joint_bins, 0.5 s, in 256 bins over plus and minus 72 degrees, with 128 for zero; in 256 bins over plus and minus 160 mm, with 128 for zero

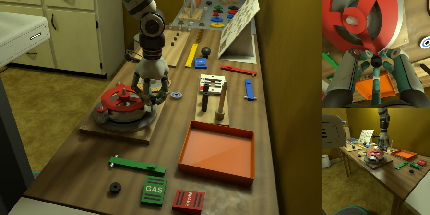R joints -17 39 106 0 34 2, 555 151 104, 0 0 -100, 97 26 0, 37, tips 0 -27 147, 25 -8 146, 15 21 146, -16 21 147, -25 -9 146. Torso joints 754. Camera 787 -616 613, -21 80 -56, 96 27 2

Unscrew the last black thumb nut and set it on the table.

128 128 128 128 128 230 60 128 128 128 128 128 128 128 128 128 128 128 128 128 128 128 128
